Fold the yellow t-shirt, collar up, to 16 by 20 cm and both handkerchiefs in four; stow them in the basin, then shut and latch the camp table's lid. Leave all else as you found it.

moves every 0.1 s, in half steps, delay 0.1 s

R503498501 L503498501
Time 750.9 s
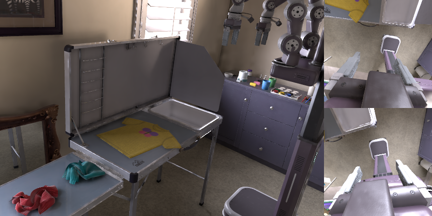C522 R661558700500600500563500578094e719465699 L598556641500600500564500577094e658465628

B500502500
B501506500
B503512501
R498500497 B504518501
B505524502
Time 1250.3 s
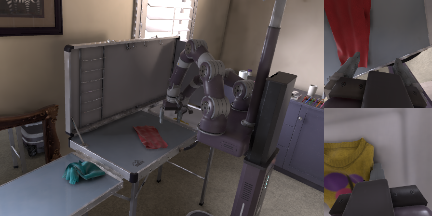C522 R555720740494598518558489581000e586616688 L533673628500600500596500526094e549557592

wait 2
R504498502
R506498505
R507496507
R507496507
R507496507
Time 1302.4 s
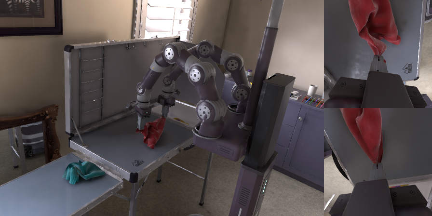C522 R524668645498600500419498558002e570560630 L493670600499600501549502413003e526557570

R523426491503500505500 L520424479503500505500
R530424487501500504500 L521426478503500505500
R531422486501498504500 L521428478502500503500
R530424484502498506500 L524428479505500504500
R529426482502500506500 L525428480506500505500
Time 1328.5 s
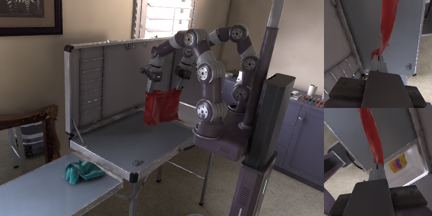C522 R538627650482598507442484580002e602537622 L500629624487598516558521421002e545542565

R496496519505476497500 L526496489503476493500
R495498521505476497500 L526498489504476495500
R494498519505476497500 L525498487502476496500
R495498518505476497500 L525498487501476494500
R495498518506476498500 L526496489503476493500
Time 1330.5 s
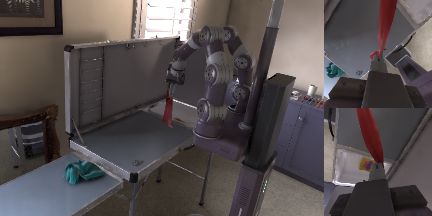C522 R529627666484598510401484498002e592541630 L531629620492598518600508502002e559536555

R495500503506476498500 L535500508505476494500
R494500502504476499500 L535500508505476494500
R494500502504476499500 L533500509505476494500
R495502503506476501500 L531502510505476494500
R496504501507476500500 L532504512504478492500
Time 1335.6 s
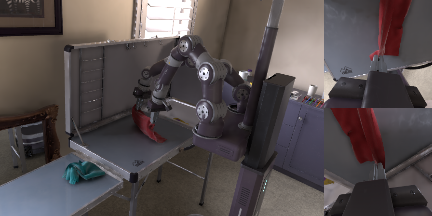C522 R481665645483598504414487450002e551580629 L506667605488598514587503550002e537552568

R484520487499500503500 L482518488499500503500
R493510493 L493510493
hold
hold
hold
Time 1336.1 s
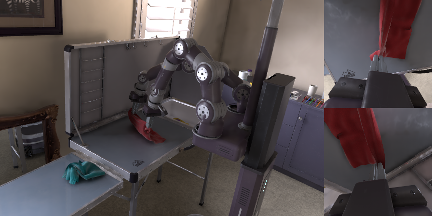C522 R478669643482598503415486450002e550584628 L503671602487598514587504550002e535554568

hold
R490508492501500502500 L491508494501498502500
R478518486502498503500 L479518488502498503500
R470526484501496504500 L475526485502498503500
R471530483502496506500 L478530486502496506500
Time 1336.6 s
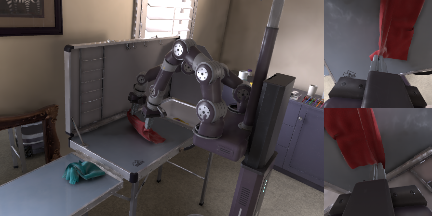C522 R474672641481598504415485449002e547590627 L500673601485598515586505551002e532556569

R479526488500498507500 L486526490502496506500
R488516494500498507500 L494516495503496505500
R503506501502496503500 L507506503503496501500
R516500506502494499500 L518502509501496497500
R529498514501496497500 L531500517499496496500
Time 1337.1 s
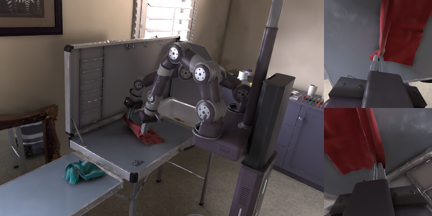C522 R471677639477597504418483446002e547593627 L498679600483597516584506554002e530559570

R536498521501496494500 L543498524499496496500
R538500520500498493500 L543500524499498496500
R536504517500498493500 L538506523497500495500
R533514516500500493500 L534514521495500493500
R531520517500500493500 L531520517495500493500
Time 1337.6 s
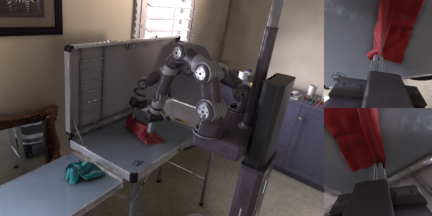C522 R479678644482598504418487444002e549588630 L507680606487598514583503556002e534560575

R527520515500500493500 L526520513495500493500
R520514511499500496500 L521516510
R512508504 L511508505501500497500
L506502501
R502498499
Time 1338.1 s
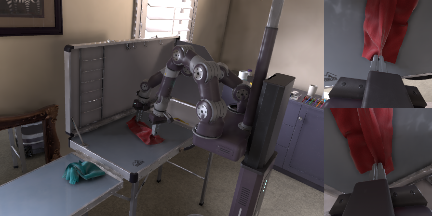C522 R484683647486599503418490444002e549589631 L512684608491599511583501556002e534563579

hold
hold
hold
hold
R507500503501500497500 L508502502
R511504505499498496500 L515504507499500498500
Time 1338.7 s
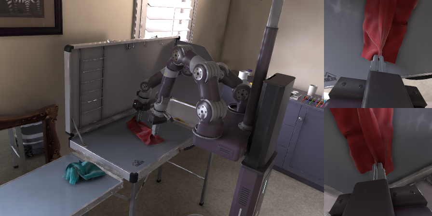C522 R484683647486599504418490444002e549589631 L512684608491599511583501556002e534563579

R517510508499498496500 L520510511498498497500
R521514510499498496500 L522514511498498497500
R521516510499498496500 L522516511498498497500
R518518509498498494500 L520518511497498495500
R517522508500500493500 L518522509495500496500
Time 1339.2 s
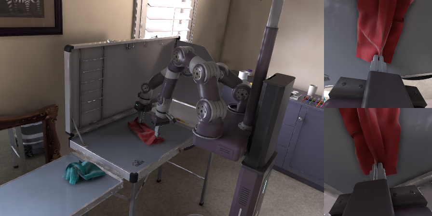C522 R489686650490600503418494443002e549591634 L517688611494599509582500557002e535567584

R516524506500500493500 L517522508495500496500
R513520505499500496500 L513520505495500496500
R511514505498500497500 L509514506
L506506501499500498500
hold
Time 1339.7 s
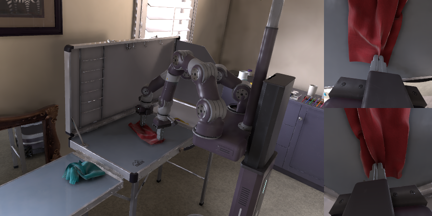C522 R492692651496600501418497443002e549595635 L521694613497600505582500557002e536571587

hold
L502500499
hold
hold
R502500499
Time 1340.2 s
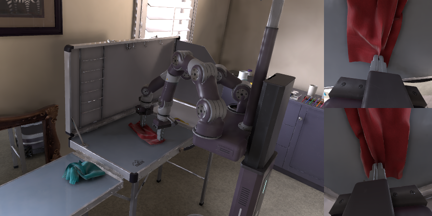C522 R492692651496600501418497443002e549595635 L521694613497600504582500557002e536572587

hold
R501498497
hold
hold
hold
R506482501501500502500 L503482501501500502500
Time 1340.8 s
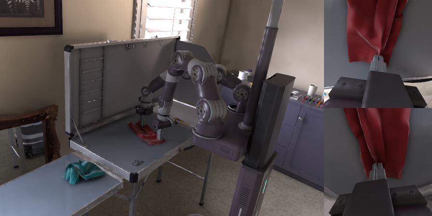C522 R491692651496600501418497443002e549596635 L521694613497600504582500557002e536572587

R507464503 L507464503
R512446504502500503500 L511448502504502502500
R516436506502502503500 L512438504504502502500
R517430508501502504500 L513432505504502502500
R518432509501502504500 L515432507504502502500
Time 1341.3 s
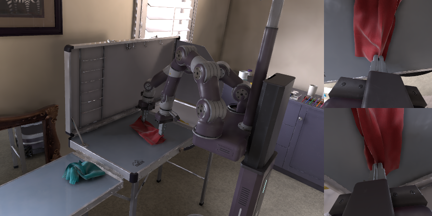C522 R494680652492600503417495444002e554582635 L523682614496600507583500556002e541560581

R520434511502502503500 L516434509504502502500
R520432511502502503500 L517434508504502502500
R521430512502502503500 L518432509506502501500
R523430513503502505500 L521430510506504501500
R526434513503502505500 L524434510503504501500
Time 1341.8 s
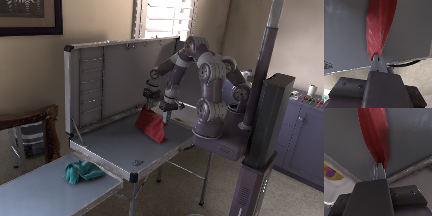C522 R499662656487599505417492445002e563566634 L527663616494599513584498554002e549548572

R530438516502502503500 L526438513504502499500
R535444519502504503500 L530448516506502501500
R539454522502504503500 L535456519506504501500
R550462526502504503500 L544462525506506501500
R555468530502506503500 L545468527504508499500
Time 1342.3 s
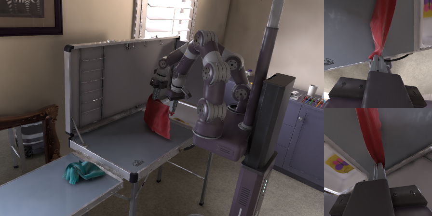C522 R508647661483598508416489448002e574554634 L535649621493598518586497552002e557542565

R541466528501514504500 L524468517504512502500
R520462522499520506500 L498462504503518505500
R506458515498524504500 L472458498502524506500
R497456514498524504500 L455458495501526509500
R492466513499526506500 L446468496500526510500
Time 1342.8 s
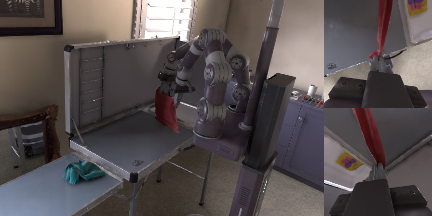C522 R516637667480597510409485462002e581549634 L536639624492597521593499537002e558539560

R491480511497526507500 L444480497498526511500
R488490508496526508500 L443490498499524513500
R484496509496526508500 L441496499499524513500
R481498508497526509500 L438498501497524514500
R478498508497524509500 L432500503497524514500
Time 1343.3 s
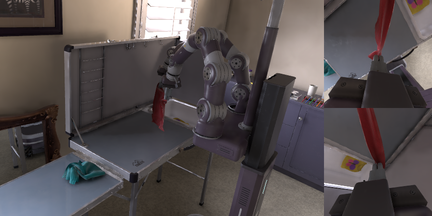C522 R512634670476596512403478486002e581549635 L520635624487597523599510514002e553540561

R477498509497524509500 L430500504499524516500
R477498509496524508500 L429500505499524516500
R476498507496524508500 L428498508500524514500
R476498507497526509500 L431498509499524513500
R476498507495526511500 L432498510497524514500
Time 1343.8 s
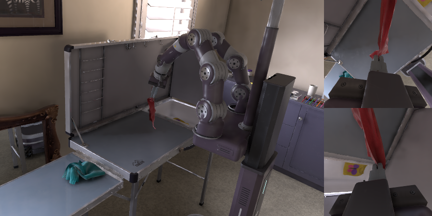C522 R505634673472595514405470509002e577552636 L501635627481595525597522491002e545543565

R477498506495524511500 L434498514499524516500
R477500506495524511500 L435502515499524516500
R478502503495524511500 L434504517496524515500
R478504503492524510500 L435504518496522515500
R476506504492524510500 L436506520496522515500
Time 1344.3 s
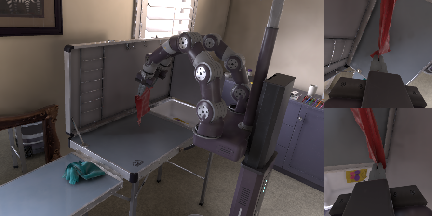C522 R498634675467593517413463533002e574555637 L482636631476593527589532468002e536549570

R478508503494524512500 L434508521496524515500
R480508502495522511500 L437508521497522514500
R481506501496518508500 L448508519499518513500
R487504499496514505500 L461506514500514510500
R494502499498508504500 L481502508500508507500
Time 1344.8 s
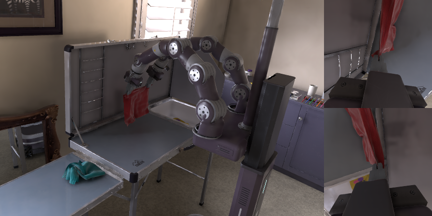C522 R492637676463591518425459551002e571558638 L467638637471591529577540451002e527557575

hold
L502498499
hold
hold
hold
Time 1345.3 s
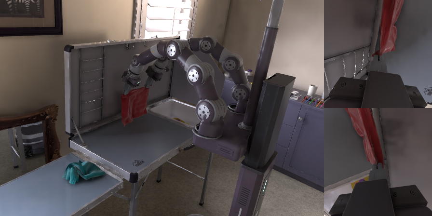C522 R492637676462591518426458553002e571558638 L465639638470590530575542449002e527557575

hold
hold
hold
hold
hold
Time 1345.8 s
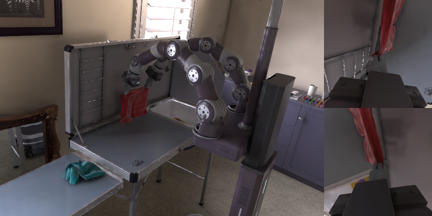C522 R492637676462591518426458553002e571558638 L465639638470590530575542449002e527557575

hold
hold
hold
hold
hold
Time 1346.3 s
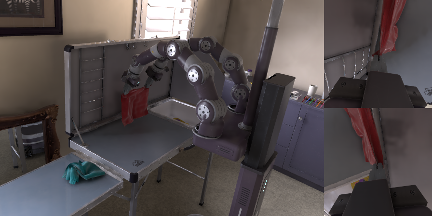C522 R492637676462591518426458553002e571558638 L465639638470590530575542449002e527557575

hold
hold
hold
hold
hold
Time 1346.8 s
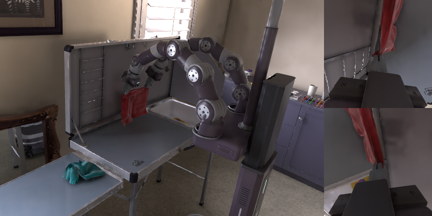C522 R492637676462591518426458553002e571558638 L465639638470590530575542449002e527557575

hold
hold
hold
R500500500 L502500499
R497510502500502500500 L497512502
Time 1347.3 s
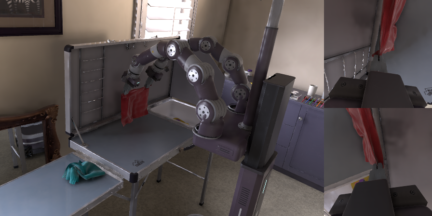C522 R492637676462591518426458553002e571558638 L465639638470590530575542449002e527557575

R493522507 L491526504499500498500
R493536507499500498500 L489536505
R496540505499500498500 L494540502496500498500
R507536495498502497500 L505538494495500496500
R520528486495502493500 L518528488495500496500
